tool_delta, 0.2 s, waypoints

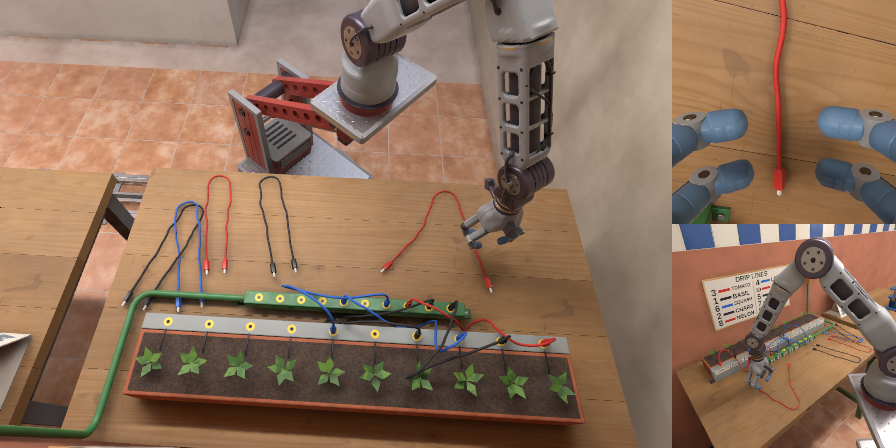R 380 871 452, 3 100 -3, 98 -2 19, 40, tips 18 -28 130, 18 28 131, -18 28 130, -18 -28 130. Base. Camera 939, 1 87 49, 100 -1 0

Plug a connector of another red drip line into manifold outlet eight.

R449497503501501503501t500500500i500500500m500500500r500500500
